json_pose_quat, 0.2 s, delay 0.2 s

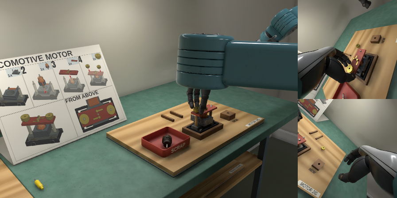R 468 -212 170, 0 0 -100, 99 -15 0, 42, tips 15 18 124, 24 76 126, 7 75 125. L 516 46 115, 0 1 -100, -80 60 1, 34, tips 15 -22 124, 24 -71 125, 6 -71 125. Base. Camera 114 822 472, 57 -74 -36, -79 -61 1
{"right": {"position": [0.468, -0.212, 0.170], "rotation": [0.000, 0.759, 0.652, -0.001], "gripper": 0.042, "thumb": [0.015, 0.018, 0.124], "index": [0.024, 0.076, 0.126], "middle": [0.007, 0.075, 0.125]}, "left": {"position": [0.516, 0.046, 0.115], "rotation": [0.001, 0.449, -0.893, -0.004], "gripper": 0.034, "thumb": [0.015, -0.022, 0.124], "index": [0.024, -0.071, 0.125], "middle": [0.006, -0.071, 0.125]}, "base": [0.000, 0.000, 0.000]}

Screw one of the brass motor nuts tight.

{"right": {"position": [0.467, -0.212, 0.170], "index": [0.024, 0.075, 0.126], "middle": [0.007, 0.075, 0.126]}, "left": {"position": [0.517, 0.045, 0.115], "rotation": [-0.001, 0.790, -0.613, -0.001], "gripper": 0.033, "index": [0.024, -0.070, 0.125], "middle": [0.006, -0.070, 0.125]}}
